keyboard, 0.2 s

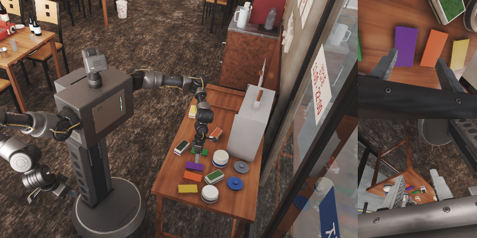R -379 1021 685, 25 90 37, -82 0 57, 46. L 207 1306 1144, 2 97 -23, -25 -22 -94, 70. Base. Camera 1411, 4 66 75, 100 -7 0

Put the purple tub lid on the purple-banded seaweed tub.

L> a6 f16 w7 i7 q2
